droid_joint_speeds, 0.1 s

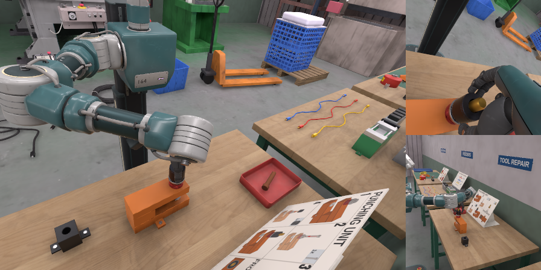R joints 97 34 -97 79 133 -97 -102, 499 -87 156, -1 1 -100, -85 52 1, 49, tips 14 15 124, 24 79 125, 6 79 125, -10 40 66, -21 39 59. Torso joints 645. Base. Camera 831 -311 593, -60 52 -61, 57 81 14

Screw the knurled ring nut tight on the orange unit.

[0.02, -0.09, -0.10, -0.06, 0.04, -0.12, -0.33, 0.63, 0.000, 0.060, 0.000, 0.000, -0.060, 0.000, 0.000, -0.050, 0.000, 0.000, 0.000, 0.000, 0.000, 0.000, 0.000, 0.007, 0.000, 0.000, 0.00]
